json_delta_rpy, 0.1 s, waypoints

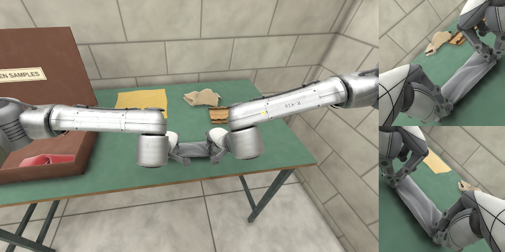R 525 -145 854, 13 0 -99, 95 27 13, 0, tips 17 43 135, 28 51 135, 7 52 136, -11 47 60. L 528 4 854, 13 0 -99, -95 27 -13, 0, tips 18 -45 135, 27 -49 134, 7 -53 135, -11 -47 60. Base. Camera 135 -10 1372, 72 -9 -69, -12 -99 0

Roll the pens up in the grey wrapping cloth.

{"right": {"position": {"x": 1.2, "y": -0.5, "z": -9.8}, "rotation": {"roll": 0.1, "pitch": 4.5, "yaw": 0.0}, "thumb": {"thumb_x": 3.8, "thumb_y": 31.7, "thumb_z": -14.7}, "index": {"index_x": -7.4, "index_y": -14.0, "index_z": -6.1}, "middle": {"middle_x": -1.9, "middle_y": -15.3, "middle_z": -9.4}, "ring": {"ring_x": 0.0, "ring_y": -0.7, "ring_z": 0.3}}, "left": {"position": {"x": 0.9, "y": 0.4, "z": -9.9}, "rotation": {"roll": 0.0, "pitch": 4.3, "yaw": 0.0}, "grip": 0.01, "thumb": {"thumb_x": 3.6, "thumb_y": -31.5, "thumb_z": -15.4}, "index": {"index_x": -6.5, "index_y": 11.0, "index_z": -5.8}, "middle": {"middle_x": -1.7, "middle_y": 14.3, "middle_z": -8.7}, "ring": {"ring_x": 0.0, "ring_y": 0.7, "ring_z": 0.3}}, "base": {"forward": -0.2, "left": 0.1, "turn_left": 0.0}}
